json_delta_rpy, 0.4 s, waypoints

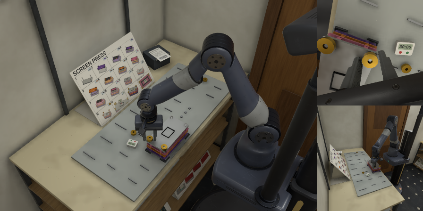R 453 187 100, 0 0 -100, 80 60 -1, 33. Base. Camera -94 852 1153, 42 -57 -71, -80 -60 -1

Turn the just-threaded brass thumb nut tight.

{"arm": {"position": {"x": 0.0, "y": -0.3, "z": -0.3}, "rotation": {"roll": -0.1, "pitch": 0.0, "yaw": 0.0}, "grip": 0.13}, "base": {"forward": 0.2, "left": -0.1, "turn_left": 0.0}}
